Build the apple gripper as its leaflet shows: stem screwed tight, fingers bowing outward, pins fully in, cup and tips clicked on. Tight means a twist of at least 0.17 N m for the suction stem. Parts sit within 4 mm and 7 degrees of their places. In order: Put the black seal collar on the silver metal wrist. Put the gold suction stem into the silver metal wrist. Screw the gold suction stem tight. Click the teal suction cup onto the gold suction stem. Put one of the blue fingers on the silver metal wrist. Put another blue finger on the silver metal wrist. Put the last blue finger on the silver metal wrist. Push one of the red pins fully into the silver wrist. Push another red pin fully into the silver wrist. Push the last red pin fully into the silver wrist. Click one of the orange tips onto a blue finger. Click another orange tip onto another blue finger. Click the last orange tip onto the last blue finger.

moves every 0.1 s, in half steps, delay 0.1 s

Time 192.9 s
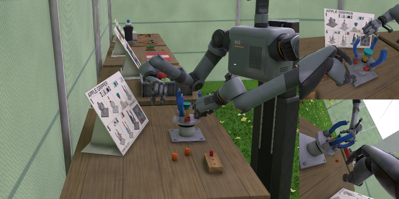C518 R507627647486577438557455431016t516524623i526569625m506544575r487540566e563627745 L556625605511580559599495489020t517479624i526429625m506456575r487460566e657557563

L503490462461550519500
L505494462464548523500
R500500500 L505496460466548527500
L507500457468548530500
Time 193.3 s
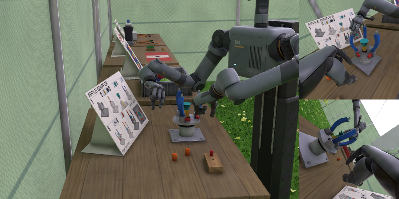C518 R507629647486577438555454430016t516524623i526569625m506544575r487540566e563627744 L557623595513595529589502454020t517479624i526429625m506456575r487460566e655556563

L509506457472548532500
L509510457476548534500
L509514455479548538500
L511518453481548540500
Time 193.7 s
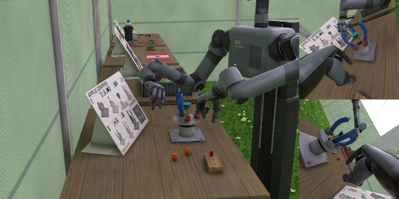C518 R507629647486578438555454430016t516524623i526569625m506544575r487540566e563627744 L558625585495600508566509425020t517479624i526429625m506456575r487460566e659559563

L511524453485548541500
L510530451489548541500
L509542453493548543500
L507552457497544540500
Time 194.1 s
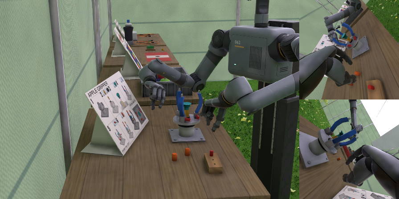C518 R507629647486578438555454430016t516524623i526569625m506544575r487540566e563627744 L559630575467594505531516406020t517479624i526429625m506456575r487460566e662567563

L506560469500536532500
L505562482500526522500
L501548492499514512500
L500530498t500498500i500501500
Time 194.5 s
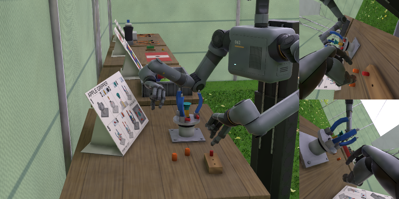C518 R507629647486578438555454430016t516524623i526569625m506544575r487540566e563627744 L560642569450585515505520402020t517479624i526429625m506456575r487460566e658577564

L500514502t500494499i500505499m500500499
Lt500498500i500502500m500499500
Lm500500501
Lm500500501
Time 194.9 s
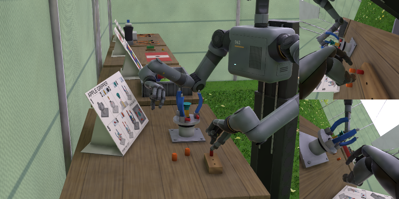C518 R507629647486578438555454430016t516524623i526569625m506544575r487540566e563627744 L560645569449585515504520402017t517476624i526431625m506456575r487460566e658578564

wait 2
L500502498
L498508498
L496516498
L496522498
L498524498
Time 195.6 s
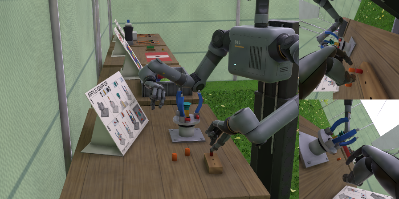C518 R507629647486578438555454430016t516524623i526569625m506544575r487540566e563627744 L559647569449585515504520402017t517477624i526431625m506456575r487460566e657580565

L500524498
L502518502
L502512502
L500504500
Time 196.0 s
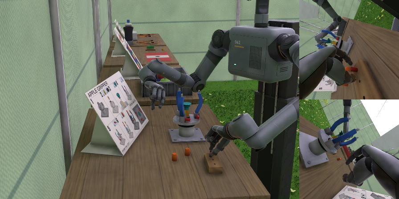C518 R507629647486578438555454430016t516524623i526569625m506544575r487540566e563627744 L559652569449585516504520402017t517477624i526431625m506456575r487460566e656582565

Lt500496500i500503500
Lt500493500i500505500
Li500506500
Lt500494500i500506500
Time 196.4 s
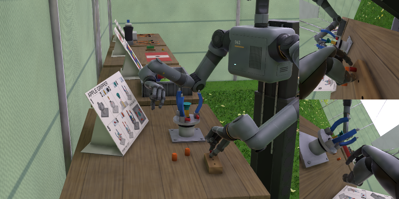C518 R507629647486578438555454430016t516524623i526569625m506544575r487540566e563627744 L559652569449585515504520402010t517472624i525434625m506456575r487460566e656582565

Lt500494500i500506500
Lt500494500i500506500
Lt500494500i500506500
Lt500496499i499504499
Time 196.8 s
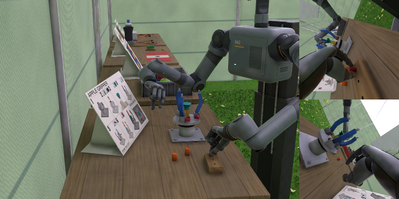C518 R507629647486578438555454430016t516524623i526569625m506544575r487540566e563627744 L559652569449585515504520402002t517466624i525440626m506456575r487460566e656582565

Lt501489496i499511496m500500497r500500498
Lt502483493i498517492r500500497
Lt503481493i499518492m500500497
L500494500t504480493i499519492m500500497r500500497
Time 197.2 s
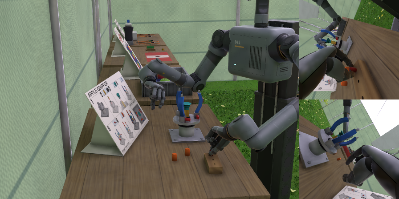C518 R507629647486578438555454430016t516524623i526569625m506544575r487540566e563627744 L559652569449585515504520402000t516465624i524442625m506456573r487460565e656582565

L500488500m500500497r500500497
L500480500m500500497
L502474500t506481493m500500497r500500497
L500470500
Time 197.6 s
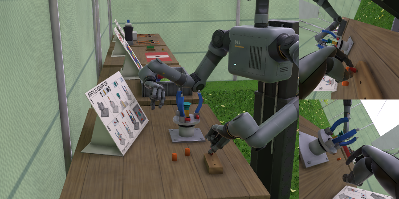C518 R507629647486578438555454430016t516524623i526569625m506544575r487540566e563627744 L559649569449585515504520402000t514464623i524443625m506456569r487460561e657580565

L500470500t507481493m500500497r500499497
L500478500502500500500
L500484500m500500497r500499498
L500492500
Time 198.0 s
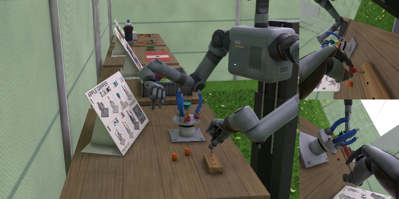C518 R507629647486578438555454430016t516524623i526569625m506544575r487540566e563627744 L560644569450585516504521402000t514464623i524443625m506456566r487459558e658578564

hold
Lm500499499r500499499
hold
R500498500 L500498500
R500490500 L500490500
